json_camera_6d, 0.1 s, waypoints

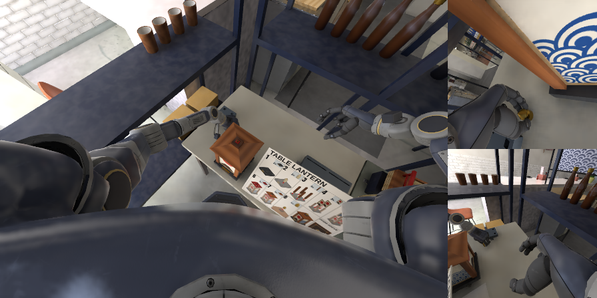R 369 -79 546, -50 35 79, -4 -92 38, 58, tips 15 10 125, 24 83 125, 7 83 125, -10 40 66, -21 39 60. L 43 -114 898, -2 22 98, -100 9 -4, 17, tips 15 -31 124, 24 -64 125, 6 -62 125, -10 -40 66, -22 -39 60. Base. Head 8 67. Camera 806, 0 -39 -92
{"right": {"position": [0.369, -0.079, 0.546], "rotation": [-0.867, -0.158, -0.472, -0.041, -0.923, 0.384], "gripper": 0.058, "thumb": [0.015, 0.010, 0.125], "index": [0.024, 0.083, 0.125], "middle": [0.007, 0.083, 0.125], "ring": [-0.010, 0.040, 0.066], "little": [-0.021, 0.039, 0.060]}, "left": {"position": [0.043, -0.114, 0.898], "rotation": [0.096, 0.971, -0.218, -0.995, 0.090, -0.036], "gripper": 0.017, "thumb": [0.015, -0.031, 0.124], "index": [0.024, -0.064, 0.125], "middle": [0.006, -0.062, 0.125], "ring": [-0.010, -0.040, 0.066], "little": [-0.022, -0.039, 0.060]}, "base": [0.000, 0.000, 0.000], "head": [0.137, 1.171]}

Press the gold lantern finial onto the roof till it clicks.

{"right": {"position": [0.369, -0.079, 0.546], "rotation": [-0.867, -0.158, -0.472, -0.041, -0.923, 0.384], "gripper": 0.058, "thumb": [0.015, 0.010, 0.124], "index": [0.024, 0.084, 0.125], "middle": [0.007, 0.083, 0.125], "ring": [-0.010, 0.040, 0.065], "little": [-0.021, 0.039, 0.060]}, "left": {"position": [0.042, -0.114, 0.899], "rotation": [0.096, 0.971, -0.218, -0.995, 0.090, -0.036], "gripper": 0.002, "thumb": [0.016, -0.039, 0.122], "index": [0.024, -0.061, 0.124], "middle": [0.006, -0.059, 0.124], "ring": [-0.010, -0.040, 0.064], "little": [-0.021, -0.039, 0.057]}, "base": [0.000, 0.000, 0.001], "head": [0.126, 1.161]}
